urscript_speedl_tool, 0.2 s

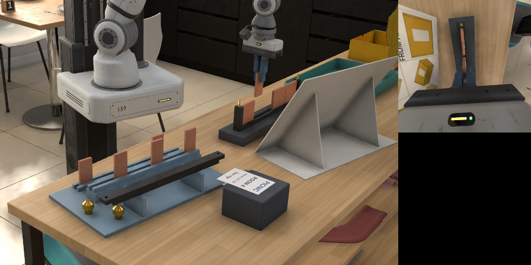R 204 559 1704, -1 100 -1, -79 0 62, 6. Base. Camera 732, 2 40 92, 100 -4 0

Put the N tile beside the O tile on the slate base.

speedl(in_tool([-0.002, -0.001, 0.127, 0.00, 0.00, 0.00]), a=5)
rq_move(254)
set_base([0.000, 0.000, 0.00])
